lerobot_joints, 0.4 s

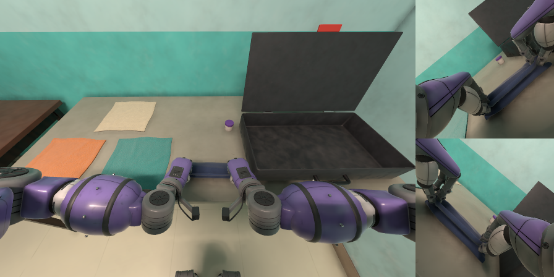R joints 71 48 -96 133 -18 -80 88, 408 -89 40, 37 0 -93, 91 18 37, 0, tips 15 38 125, 21 50 126, 5 49 125, -13 47 121. L joints 78 44 -105 133 -17 -84 93, 410 76 41, 38 0 -93, -91 17 -37, 0, tips 14 -40 125, 21 -51 126, 4 -50 125, -12 -47 122. Torso joints 438. Base. Head 0 49. Camera 162 0 518, 66 0 -75, 0 -100 0
{"right_j1.pos": 70.7, "right_j2.pos": 48.3, "right_j3.pos": -96.5, "right_j4.pos": 133.5, "right_j5.pos": -18.4, "right_j6.pos": -80.3, "right_j7.pos": 87.5, "right_grip.pos": 0, "right_thumb_x.pos": 14.6, "right_thumb_y.pos": 37.7, "right_thumb_z.pos": 125.0, "right_index_x.pos": 20.9, "right_index_y.pos": 50.5, "right_index_z.pos": 125.7, "right_middle_x.pos": 4.6, "right_middle_y.pos": 49.0, "right_middle_z.pos": 124.8, "right_ring_x.pos": -12.7, "right_ring_y.pos": 46.5, "right_ring_z.pos": 121.2, "left_j1.pos": 78.3, "left_j2.pos": 44.4, "left_j3.pos": -104.5, "left_j4.pos": 132.6, "left_j5.pos": -16.7, "left_j6.pos": -84.1, "left_j7.pos": 92.7, "left_grip.pos": 0, "left_thumb_x.pos": 14.1, "left_thumb_y.pos": -39.7, "left_thumb_z.pos": 125.4, "left_index_x.pos": 20.8, "left_index_y.pos": -51.1, "left_index_z.pos": 125.9, "left_middle_x.pos": 4.3, "left_middle_y.pos": -50.1, "left_middle_z.pos": 125.3, "left_ring_x.pos": -12.2, "left_ring_y.pos": -47.1, "left_ring_z.pos": 121.9, "t1.pos": 437.6, "forward.pos": 0.0, "left.pos": 0.0, "turn_left.pos": 0.0, "pan.pos": 0.1, "tilt.pos": 48.8}

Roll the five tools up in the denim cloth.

{"right_j1.pos": 70.4, "right_j2.pos": 48.4, "right_j3.pos": -96.6, "right_j4.pos": 133.6, "right_j5.pos": -18.7, "right_j6.pos": -80.5, "right_j7.pos": 87.6, "right_grip.pos": 0, "right_thumb_x.pos": 18.7, "right_thumb_y.pos": 69.4, "right_thumb_z.pos": 110.3, "right_index_x.pos": 19.1, "right_index_y.pos": 31.1, "right_index_z.pos": 116.5, "right_middle_x.pos": 4.9, "right_middle_y.pos": 42.2, "right_middle_z.pos": 121.0, "right_ring_x.pos": -12.7, "right_ring_y.pos": 46.5, "right_ring_z.pos": 121.2, "left_j1.pos": 78.0, "left_j2.pos": 44.3, "left_j3.pos": -104.7, "left_j4.pos": 132.4, "left_j5.pos": -17.1, "left_j6.pos": -84.2, "left_j7.pos": 92.8, "left_grip.pos": 0, "left_thumb_x.pos": 18.8, "left_thumb_y.pos": -73.0, "left_thumb_z.pos": 109.8, "left_index_x.pos": 19.1, "left_index_y.pos": -32.0, "left_index_z.pos": 117.1, "left_middle_x.pos": 4.9, "left_middle_y.pos": -42.3, "left_middle_z.pos": 121.0, "left_ring_x.pos": -12.2, "left_ring_y.pos": -47.6, "left_ring_z.pos": 121.9, "t1.pos": 437.6, "forward.pos": 0.1, "left.pos": -0.1, "turn_left.pos": 0.0, "pan.pos": 0.1, "tilt.pos": 48.8}
